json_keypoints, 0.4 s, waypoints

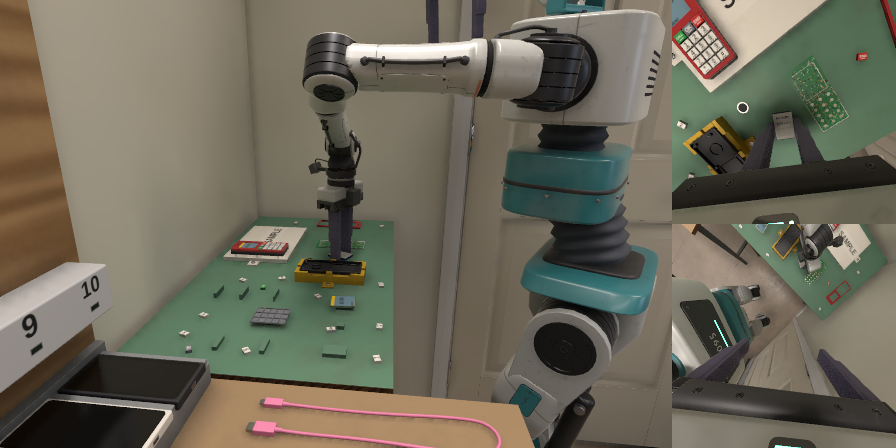R 313 -27 504, -4 -11 -99, 92 -40 1, 128. L 471 180 14, 0 0 -100, 9 -100 0, 35. Base. Camera -126 938 388, 60 -74 -30, -78 -63 0
{"right": {"points": [317.3, -13.6, 623.3, 245.0, 2.6, 503.3, 380.9, -56.1, 504.8]}, "left": {"points": [470.7, 179.6, 133.7, 473.0, 152.6, 13.6, 468.2, 207.7, 13.9]}, "base": [0.0, 0.0, 0.000]}

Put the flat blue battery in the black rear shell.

{"left": {"points": [450.1, 203.4, 168.5, 455.3, 177.9, 48.4, 444.6, 229.7, 48.6]}, "base": [-0.2, 0.0, 0.000]}
